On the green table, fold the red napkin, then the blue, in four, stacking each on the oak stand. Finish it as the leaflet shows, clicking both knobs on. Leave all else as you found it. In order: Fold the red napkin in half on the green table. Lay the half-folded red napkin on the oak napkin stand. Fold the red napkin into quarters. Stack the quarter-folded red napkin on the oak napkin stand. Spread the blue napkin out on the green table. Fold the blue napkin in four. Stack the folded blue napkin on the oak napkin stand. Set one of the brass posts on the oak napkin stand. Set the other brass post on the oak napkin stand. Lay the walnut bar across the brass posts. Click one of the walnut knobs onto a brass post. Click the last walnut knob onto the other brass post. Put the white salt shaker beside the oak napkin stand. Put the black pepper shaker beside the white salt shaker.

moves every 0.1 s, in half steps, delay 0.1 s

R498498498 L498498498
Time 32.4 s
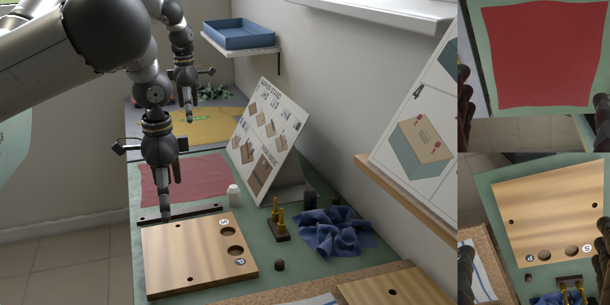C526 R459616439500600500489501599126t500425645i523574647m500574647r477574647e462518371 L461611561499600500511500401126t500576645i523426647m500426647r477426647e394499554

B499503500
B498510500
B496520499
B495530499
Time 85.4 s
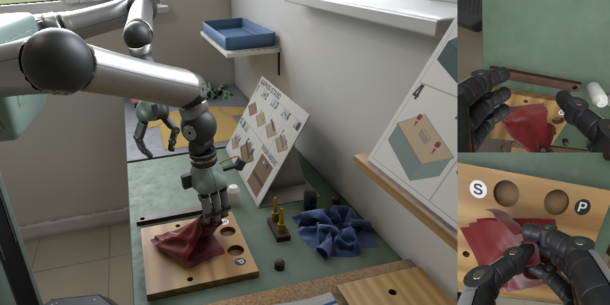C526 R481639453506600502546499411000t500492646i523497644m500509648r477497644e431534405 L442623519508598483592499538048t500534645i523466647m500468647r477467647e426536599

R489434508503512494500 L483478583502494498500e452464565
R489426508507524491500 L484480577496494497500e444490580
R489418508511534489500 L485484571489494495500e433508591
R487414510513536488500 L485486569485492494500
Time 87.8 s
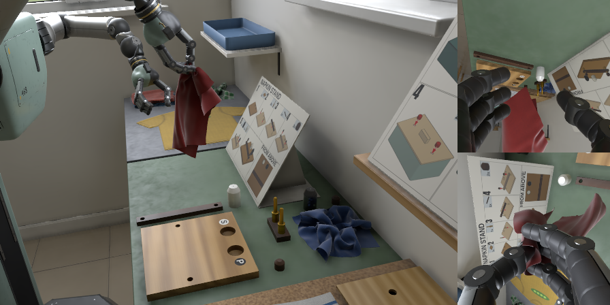C526 R469563511546587520421550465000t500493645i523497644m500510649r477497644e420495424 L433611579539571441583500556049t500535645i523467647m500467647r477467647e337553652

R490482544512518500500 L499496506493500495500
R492486533510514501500e498488534 L498498502
R495490523508510501500e493486527 L498500500498500498500
R497494510504506499500 L498498500498500498500
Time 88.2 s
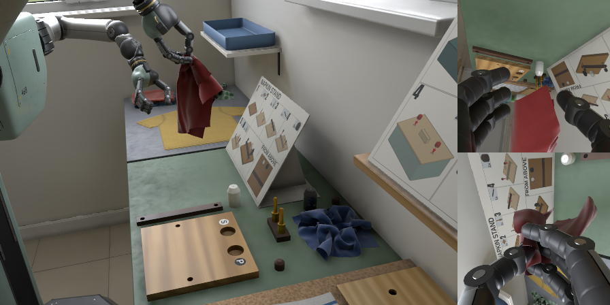C526 R468560521548585521417552480000t500493645i523497644m500510649r477497644e420491433 L433611581541568439583500556049t500535645i523467647m500467647r477467647e333554651

hold
hold
hold
hold
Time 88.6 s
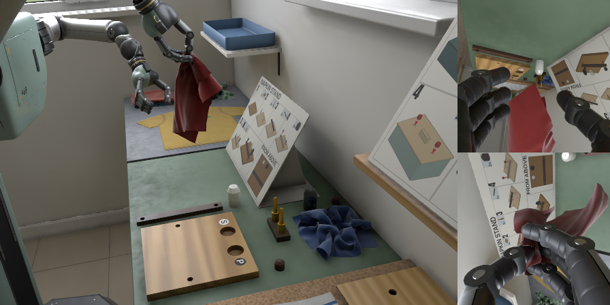C526 R468559522548585521416552482000t500493645i523497644m500510649r477497644e419490435 L433611581541567438583500556049t500535645i523467647m500467647r477467647e332554651

L497498496
R497500494 L497498494
L499498494
L499498494
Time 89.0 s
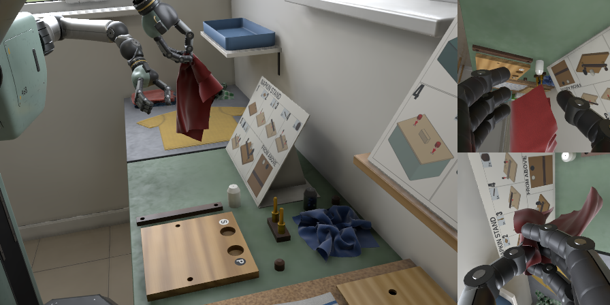C526 R468559521548585521416552482000t500493645i523497644m500510649r477497644e419490434 L433611580541567438583500556049t500535645i523467647m500467647r477467647e332554651

hold
hold
R497498496
hold
